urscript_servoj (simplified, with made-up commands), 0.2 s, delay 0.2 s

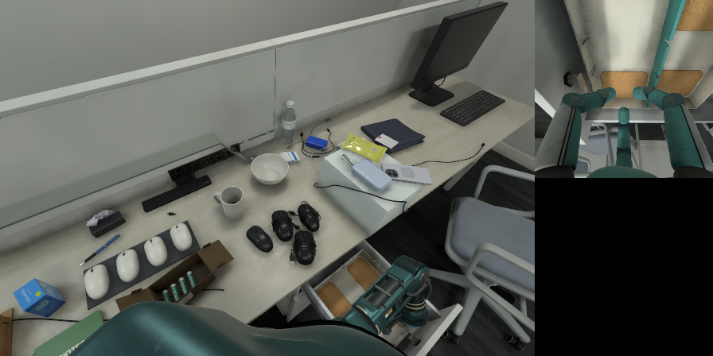R joints 13 18 76 -34 -100 -58, 483 -155 649, 25 -6 -97, 68 73 13, 31, tips 0 -23 153, 21 12 153, -21 12 153. Torso joints 579. Base. Head 41 49. Camera 89 51 1471, 49 43 -76, 66 -75 0
servoj([0.2240, 0.3142, 1.3193, -0.5991, -1.7428, -1.0204])
rq_move(202)
set_thumb([0.000, -0.023, 0.153])
set_index([0.021, 0.012, 0.153])
set_middle([-0.021, 0.012, 0.153])
set_torso([0.579])
set_base([0.000, 0.000, 0.0000])
set_head([0.7178, 0.8582])

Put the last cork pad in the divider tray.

servoj([0.2239, 0.3150, 1.4525, -0.6168, -1.8557, -1.1013])
rq_move(220)
set_thumb([0.000, -0.018, 0.152])
set_index([0.016, 0.009, 0.153])
set_middle([-0.016, 0.009, 0.153])
set_base([0.000, 0.000, 0.0001])
